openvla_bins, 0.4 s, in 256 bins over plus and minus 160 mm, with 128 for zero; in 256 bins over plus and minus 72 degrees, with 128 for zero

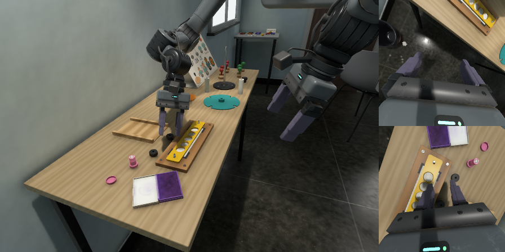R -61 17 643, -11 99 12, -96 -7 -27, 40. L 213 -14 483, -28 73 63, 2 -65 76, 94. Base. Camera 408, -4 -86 -51

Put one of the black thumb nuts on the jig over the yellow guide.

107 137 119 150 97 111 109 128 128 128 128 128 128 255 128 128 128
